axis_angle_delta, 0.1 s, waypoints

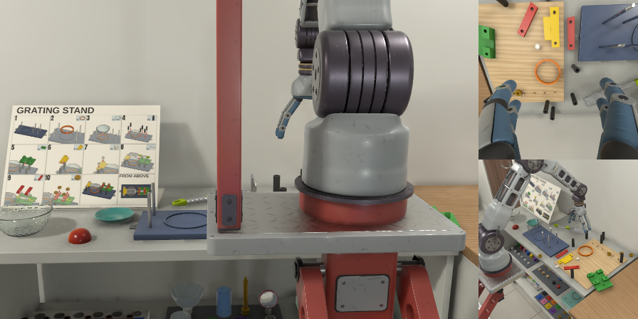R 756 -40 1055, 0 0 -100, 0 100 0, 126, tips 18 -74 147, 18 74 147, -18 74 147, -18 -74 147. Base. Camera -543 214 1281, 97 -6 -22, -6 -100 0

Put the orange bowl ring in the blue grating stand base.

stay
